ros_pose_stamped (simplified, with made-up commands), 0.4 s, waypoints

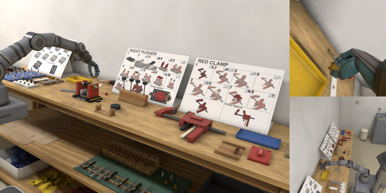R 703 -29 53, 1 -19 -98, 100 -4 1, 18, tips 14 23 105, 19 55 105, 5 53 106. Base. Camera -484 -1229 422, 80 53 -28, 56 -82 7
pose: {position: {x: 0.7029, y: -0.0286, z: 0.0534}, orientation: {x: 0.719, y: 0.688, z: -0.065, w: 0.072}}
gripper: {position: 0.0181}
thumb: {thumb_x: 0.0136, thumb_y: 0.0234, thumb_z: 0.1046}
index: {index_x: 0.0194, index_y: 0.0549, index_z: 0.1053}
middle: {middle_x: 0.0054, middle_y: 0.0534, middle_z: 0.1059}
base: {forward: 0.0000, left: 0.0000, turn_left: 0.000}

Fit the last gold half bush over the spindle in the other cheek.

pose: {position: {x: 0.6209, y: -0.0820, z: 0.1235}, orientation: {x: 0.862, y: 0.501, z: -0.043, w: 0.064}}
gripper: {position: 0.0035}
thumb: {thumb_x: 0.0126, thumb_y: 0.0354, thumb_z: 0.1016}
index: {index_x: 0.0193, index_y: 0.0506, index_z: 0.1044}
middle: {middle_x: 0.0046, middle_y: 0.0460, middle_z: 0.1036}
